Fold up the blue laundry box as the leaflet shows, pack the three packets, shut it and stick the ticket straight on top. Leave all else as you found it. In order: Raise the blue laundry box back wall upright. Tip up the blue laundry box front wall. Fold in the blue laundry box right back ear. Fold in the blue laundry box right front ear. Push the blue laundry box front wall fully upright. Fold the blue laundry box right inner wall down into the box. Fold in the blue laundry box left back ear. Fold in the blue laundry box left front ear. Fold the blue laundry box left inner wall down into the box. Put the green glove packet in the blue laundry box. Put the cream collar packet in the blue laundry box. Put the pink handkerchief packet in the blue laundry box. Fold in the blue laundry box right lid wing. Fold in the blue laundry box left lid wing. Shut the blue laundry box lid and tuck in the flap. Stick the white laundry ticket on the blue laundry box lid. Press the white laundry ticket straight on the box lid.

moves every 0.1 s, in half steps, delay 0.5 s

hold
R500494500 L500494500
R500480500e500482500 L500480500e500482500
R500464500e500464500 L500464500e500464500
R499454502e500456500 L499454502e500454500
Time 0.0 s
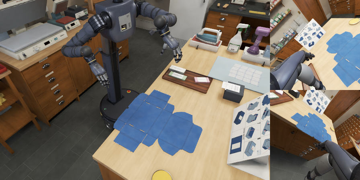C543 R439699489500600500573500432096t515488623i521606624m504606625r487607622l472604602e367678556 L550655489500600500427500568096t515512623i521394624m504394625r487393622l472396602e563631577

R499454502e499458498 L501454502e500456500
R502460501e500460500 L501460502e500460500
R500474500e501466504 L500474500e502470501
R500490500e500482506
hold
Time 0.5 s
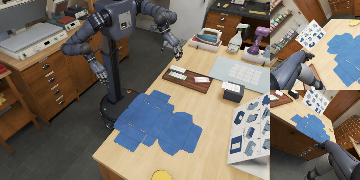C543 R439693489500600500573500432096t515488623i521606624m504606625r487607622l472604602e367675556 L550649489500600500427500568096t515512623i521394624m504394625r487393622l472396602e563627577

hold
hold
hold
B500500499
B500500494
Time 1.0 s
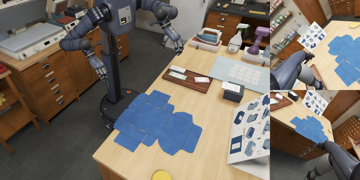C543 R439686489500600500573500432096t515488623i521606624m504606625r487607622l472604602e367665556 L550642489500600500427500568096t515512623i521394624m504394625r487393622l472396602e563618577

B500500487
B500500478
B500500470
L496500499 B500500462
R498500502 B500500455
R498500502 L498500500 B500500449
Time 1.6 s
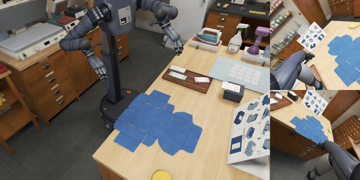C543 R438686490500600500572500431096t515488623i521606624m504606625r487607622l472604602e367665557 L549642488500600500428500569096t515512623i521394624m504394625r487393622l472396602e563618577

B500500443
R498500500 B500500437
L498498500 B500500432
B500500428
B500500424
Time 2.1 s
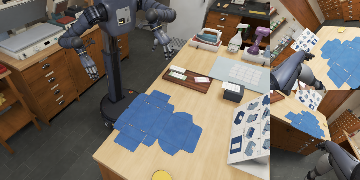C543 R422686493500600500563500422096t515488623i521606624m504606625r487607622l472604602e361665568 L531642477500600500438500578096t515512623i521394624m504394625r487393622l472396602e558618564

B500500421
B500500419
B500500417
B500500416
L498500501 B500500416
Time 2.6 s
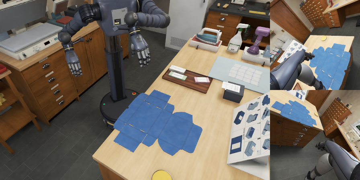C543 R394686506500600500541500409096t515488623i521606624m504606625r487607622l472604602e353665593 L496642462500600500459500591096t515512623i521394624m504394625r487393622l472396602e544618541

B500500417
B500500418
R501498502 B500500421
B500500424
L503500500 B500500428
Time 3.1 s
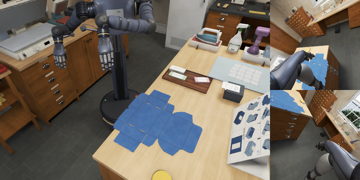C543 R365686530500600500511500401096t515488623i521606624m504606625r487607622l472604602e353665625 L449642458500600500489500599096t515512623i521394624m504394625r487393622l472396602e519618519

B500500432
B500500438
B500500444
R501500499 L503498500 B500500450
B500500457
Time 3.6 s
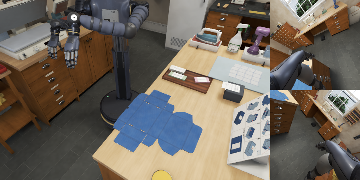C543 R345686561500600500482500402096t515488623i521606624m504606625r487607622l472604602e362665656 L404642467500600500518500598096t515512623i521394624m504394625r487393622l472396602e488618505

B500500464
L502500497 B500500471
B500500479
R501500498 B500500487
R502500497 L504500498
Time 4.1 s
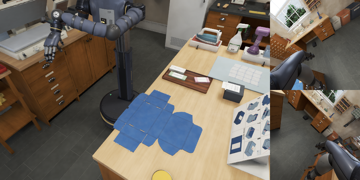C543 R337686587500600500461500408096t515488623i521606624m504606625r487607622l472604602e375665676 L374642482500600500539500592096t515512623i521394624m504394625r487393622l472396602e464618500

B504500499
B512500501
B521500502
B529500503
B537500503
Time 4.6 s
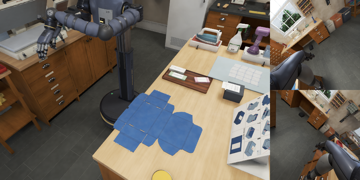C543 R336686597500600500453500412096t515488623i521606624m504606625r487607622l472604602e382665684 L364642490500600500547500588096t515512623i521394624m504394625r487393622l472396602e453618500

B544500503
B550500503
B556500504
B561500504
B565500504
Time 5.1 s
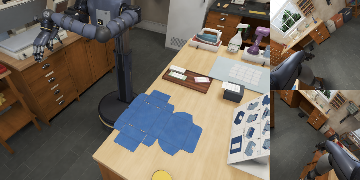C543 R332686587500600500454500411096t515488623i521606624m504606625r487607622l472604602e378665677 L360642481500600500546500589096t515512623i521394624m504394625r487393622l472396602e450618493

B568500504
B570500505
B571501505
B571501504
B570500503
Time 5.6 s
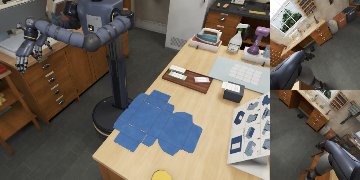C543 R318686560500600500455500411096t515488623i521606624m504606625r487607622l472604602e364665651 L348642453500600500545500589096t515512623i521394624m504394625r487393622l472396602e438618468

B567500502
B563500504
B559500504
B554500503
B548500503
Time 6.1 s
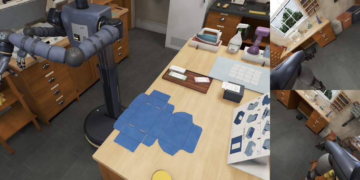C543 R301686523500600500456500410096t515488623i521606624m504606625r487607622l472604602e346665616 L333642417500600500544500590096t515512623i521394624m504394625r487393622l472396602e423618434

B541500503
B534500502
B526500502
B517500501
B509500501
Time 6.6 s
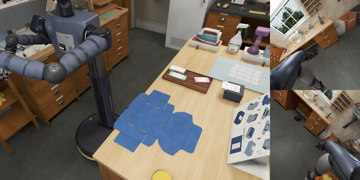C543 R287686493500600500457500410096t515488623i521606624m504606625r487607622l472604602e330665585 L320642387500600500543500590096t515512623i521394624m504394625r487393622l472396602e409618404

B502500502
B499500507
B499500514
B499500522
B499500529
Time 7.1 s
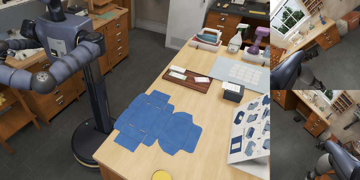C543 R281686478500600500458500409096t515488623i521606624m504606625r487607622l472604602e322665569 L315643372500600500542500591096t515512623i521394624m504394625r487393622l472396602e403618389

R501500496 B499500537
L504500498 B499500543
B498500549
B498500555
R501498499 B498500561
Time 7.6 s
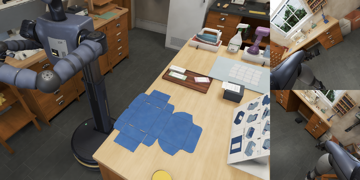C543 R282686473500600500462500407096t515488623i521606624m504606625r487607622l472604602e320665565 L321642369500600500538500593096t515512623i521394624m504394625r487393622l472396602e407618389

B498500566
L502500499 B497500570
L503500500 B497500574
B497500577
B497500580
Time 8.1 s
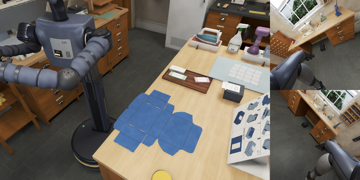C543 R289686453500600500480500402096t515488623i521606624m504606625r487607622l472604602e310666551 L347642358500600500520500598096t515512623i521394624m504394625r487393622l472396602e426618392

B497500582
B498500584
B497500585
R502500499 B497500585
B497500584
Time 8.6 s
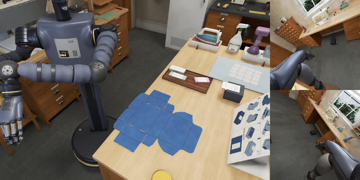C543 R307686425500600500507500400096t515488623i521606624m504606625r487607622l472604602e299666526 L388642349500600500493500600096t515512623i521394624m504394625r487393622l472396602e454618403

B497500583
B497500582
B497500579
B497500576
B497500572
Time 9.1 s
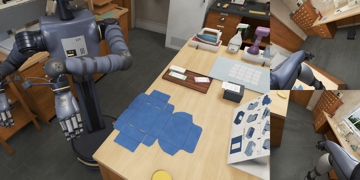C543 R335686400500600500538500407096t515488623i521606624m504606625r487607622l472604602e296666494 L436642354500600500462500593096t515512623i521394624m504394625r487393622l472396602e482618426

B498500568
R498500502 B498500562
B498500557
B498500552
B498500546
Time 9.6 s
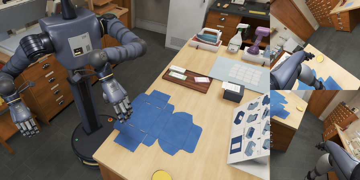C543 R368686386500600500563500423096t515488623i521606624m504606625r487607622l472604602e303666464 L477642371500600500437500577096t515512623i521394624m504394625r487393622l472396602e500618455

L498498499 B498500539
B499500532
B499500525
R498500499 B499500517
R496500500 L498500499 B500500510
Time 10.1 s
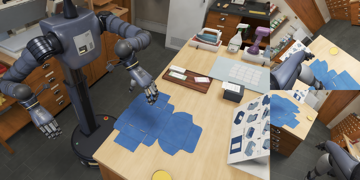C543 R393686383500600500579500438096t515488623i521606624m504606625r487607622l472604602e314666444 L504642392500600500421500562096t515512623i521394624m504394625r487393622l472396602e508618479

L496500498
R500500500
hold
hold
hold
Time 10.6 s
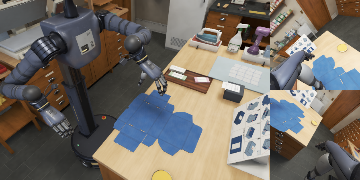C543 R405686383500600500585500447096t515488623i521606624m504606625r487607622l472604602e321666435 L514642403500600500416500554096t515512623i521394624m504394625r487393622l472396602e510618492

hold
E512502
E538508
E571514
E595519
E600520
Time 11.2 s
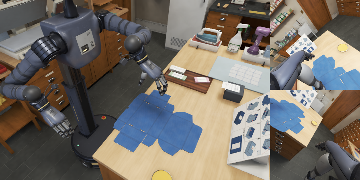C543 R405686383500600500585500447096t515488623i521606624m504606625r487607622l472604602e321665435 L514642403500600500415500553096t515512623i521394624m504394625r487393622l472396602e510618492

E584517
E553510
hold
hold
hold
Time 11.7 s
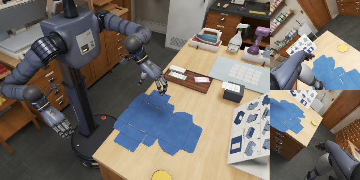C543 R405686383500600500585500447096t515488623i521606624m504606625r487607622l472604602e321665435 L514642403500600500415500553096t515512623i521394624m504394625r487393622l472396602e510618492

hold
hold
hold
R532512501501500502500 L513528527501500502500
R565524502 L525558555
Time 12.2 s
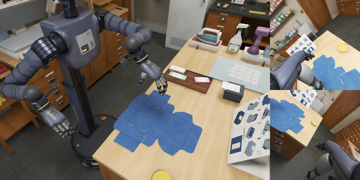C543 R405686383500600500585500447096t515488623i521606624m504606625r487607622l472604602e321665435 L514642403500600500415500553096t515512623i521394624m504394625r487393622l472396602e510618492

R581528501502500503500 L536572567502500503500
R582526503502500503500 L536572567
R579526502502500503500 L531570568503500505500
R575528502 L526568567e524540572
R575528502501500502500 L527568566502500503500e520536573
R578528503502500503500 L530570566502500503500e515536573
R579528502 L533570567502500503500
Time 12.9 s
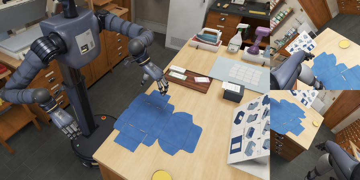C543 R416691383499600501585502447096t515488623i521606624m504606625r487607622l472604602e327668425 L518652412499600501415499553096t515512623i521394624m504394625r487393622l472396602e515626501

R578528503501500502500 L533570567502500503500
R578528503501500502500 L530568566502500503500
R575528502501500502500 L527568566502500503500
R575528502501500502500 L527568566502500503500
R577528501502500503500 L530568566502502503500
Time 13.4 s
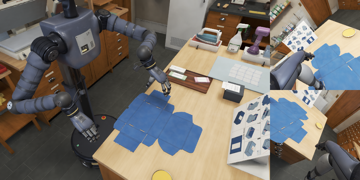C543 R437698383495600503584506447096t515488623i521606624m504606625r487607622l472604602e344675409 L526671430496600502415495553096t515512623i521394624m504394625r487393622l472396602e521637521

R578528500 L532568565502500503500e494512565
R577528501501500502500 L533568567502500503500
R575528502501500502500 L530570566502500503500
R577526501501500502500 L528568567502500503500
R577526501501500502500 L530568566502500503500
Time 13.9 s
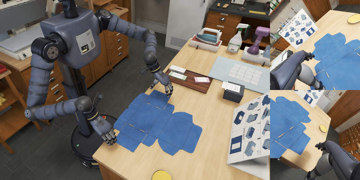C543 R457706384493600505584509447096t515488623i521606624m504606625r487607622l472604602e365682404 L534690448493600504416492553096t515512623i521394624m504394625r487393622l472396602e522646541

R572526502501502502500 L530564562
R544516503501502502500 L517540539501500502500
R514504500
hold
hold
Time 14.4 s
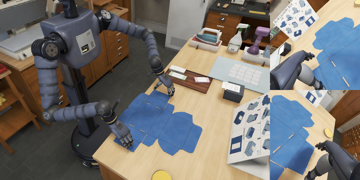C543 R478714384489599506584512447096t515488623i521606624m504606625r487607622l472604602e387685405 L542708466490599506416488553096t515512623i521394624m504394625r487393622l472396602e519649557

hold
hold
R503500501
L500500500
R500500500
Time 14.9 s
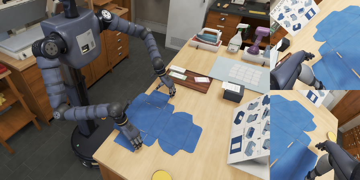C543 R489717385488599507583514447096t515488623i521606624m504606625r487607622l472604602e397685406 L546717475488599507417486553096t515512623i521394624m504394625r487393622l472396602e517651563

hold
hold
hold
R498528504 L499530503
R494554506 L496554505e493516493
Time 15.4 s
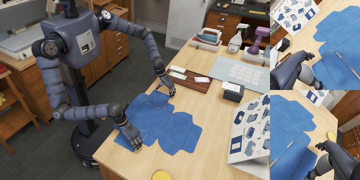C543 R489717385488599507583514447096t515488623i521606624m504606625r487607622l472604602e397685406 L546717475488599507417486553096t515512623i521394624m504394625r487393622l472396602e517651563

R496552505 L496552505
R498530501 L499528503
R498512501 L498514501
hold
hold
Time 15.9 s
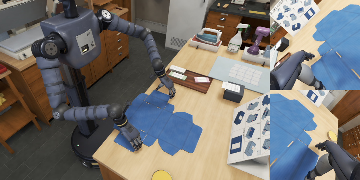C543 R488721385488599507583514447096t515488623i521606624m504606625r487607622l472604602e396685406 L546722475488599507417486553096t515512623i521394624m504394625r487393622l472396602e516652563

hold
R486504509 L488504510
R471500518 L472500520
R459498526m500497501 L459498528
R453498530501498502500 L451500531m500503501
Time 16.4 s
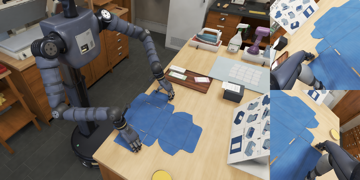C543 R488726386489599507583512446096t515488623i521606624m504607625r487607622l472604602e394686408 L545726475490599506416488554096t515512623i521394624m504393625r487393622l472396602e515654562

R451500531m500497501 L449500532
R453500530 L449500532m500503501
R453500530 L453500530
R458496527 L459498528e493492526
R478478514 L476480515e502484515
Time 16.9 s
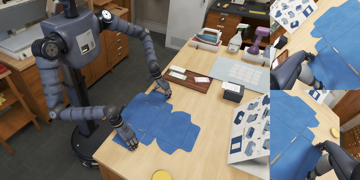C543 R482726389489599507584513447096t515488623i521606624m504607625r487607622l472604602e389688410 L539726479489599507416487553096t515512623i521394624m504392625r487393622l472396602e514654566

R500462500 L498462501
R508472495m500501500 L508470495m500499500
L505490497
hold
R498498501
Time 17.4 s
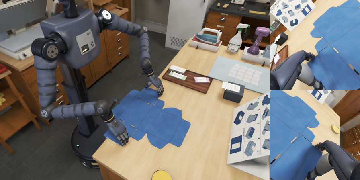C543 R470725397489599507584513447096t515488623i521606624m504606626r487607622l472604602e376689413 L527725487489599507416486553096t515512623i521394624m504394626r487393622l472396602e511653575

hold
hold
R502496492514512500500t500508501i500492501m500492499r500492500l500494503 L470496474495498492500
R504490483527524502500t500511501i500488501m500488499r500488500l500491505 L439490449488498484500
R502486480533530503500t500513501i500487501m500489500r500488500 L422488436485498481500
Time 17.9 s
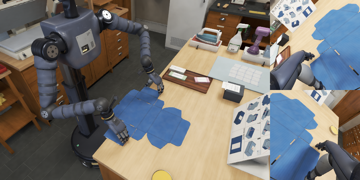C543 R471720396488599507584514447096t515488623i521606624m504606626r487607622l472604602e378688411 L528720487488599507417486553096t515512623i521394624m504394626r487393622l472396602e512651576

R500488481532530501500t500513500i500488500m500488500r500488500l501494503 L422488436485498481500
R501488483532530501500t500512500i500488500m500488500r500488500l501491503 L423490438484500482500e483550447
R501488483532530501500t500512500i500489500m500488500r500488500l501490502 L427490440484500482500e480548442
R504488483532530501500t500512500i500489500m500488500r500488500l500489501 L427490440484498482500e474552436
R503490482532528501500t500511500i500490500m500489500r500489500l500488500 L424490439487498482500e467554433
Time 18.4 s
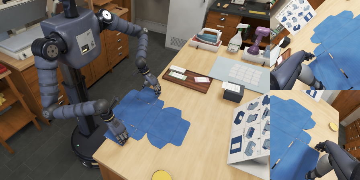C543 R471719395489597521577521440084t515497624i521596625m504597625r488597622l472598606e380689411 L520719480496600501415496553096t515512623i521394624m504394626r487393622l472396602e511655573

R503490482532528501500t500508499i500495499m500498499r500495500l500493500 L427490440485500481500e463550431
R504490481533530503500t500499500i500497500m500498500r500497500l500498500 L431494444485500481500e462544436
R512492478533532503500t500502500i500497500m500498500l500498500 L442498454488500484500e465536444
R523492473534532502500t501516497i500490498m500493499 L455502462488498489500e469526455
R535496466537536503500t500503500i500498500m500499500r500499500 L471510476
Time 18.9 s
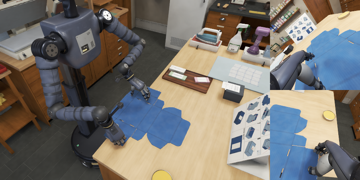C543 R472715391498586551558542431048t515515624i521578626m504579625r488579622l473583609e386689412 L500716462513598487416518551096t515512623i521394624m504394626r487393622l472396602e506669558

R545500459542538502500t500498500i500503500m500500501 L484514486499500498500
R552502458542540502500m500501501 L494516494
R556502458542540502500 L499518498
R556500458542540502500 L500520500
R557504459540538503500 L498522501
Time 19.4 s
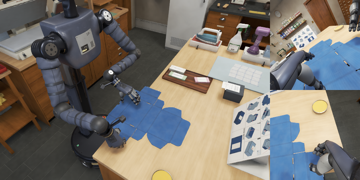C543 R476712386516566574537565434028t516527623i521568624m504572624r488574622l473576609e395688412 L485715449527593476419535547096t515512623i521394624m504394626r487393622l472396602e496680542

R560518472532530501500 L498524501
R565530483522522501500 L500524500
R567536491517518501500 L501526502
R562536494515518502500 L501526502
R537524498 L501518502
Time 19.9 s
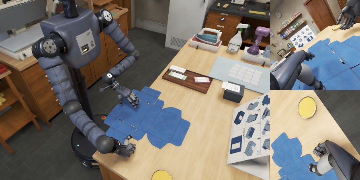C543 R492711375544534583515589456037t515521624i521573625m504573625r488574622l473576609e412681407 L484720448527593476419535547096t515512623i521394624m504394626r487393622l472396602e493681540

R512510500501504502500
hold
Rm500502500
Rm500503500 L502502499
R502504506502500503500
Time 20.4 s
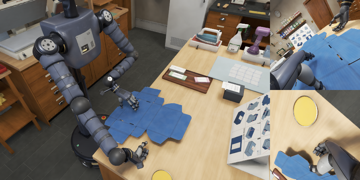C543 R509718371559517579507596473037t515521624i521573625m504572625r488574622l473576609e427667400 L484726448527593476419535547096t516512623i521394624m504394626r487393622l472396602e492683541

R511504517503500505500
R521506529505498504500m500503500
R526506541
R526506545 Lt500501500
R524506546m499503500
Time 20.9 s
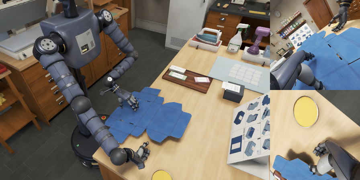C543 R510718371560518578506596473036t515521624i521573625m504571625r488574622l473576609e428666400 L484726448527593476419535547096t515512623i521394624m504394626r487393622l472396602e491683541

R524506546
R524506546
R520506539
R509508522m500503501
hold
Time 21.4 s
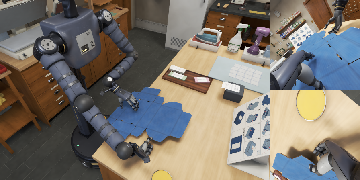C543 R516718379559519578504596474037t515521624i521573625m504573625r488574622l473576609e431667403 L484726448527593476419535547096t515512623i521394624m504394626r487393622l472396602e491683541

hold
Rt500504501i500496501m500495500r500495500l500495500
Rm500494500
Rt500504500i500496500m500494499r500495500l500495500
R499502503t500505500i500493500m500494500r500495500l500495500
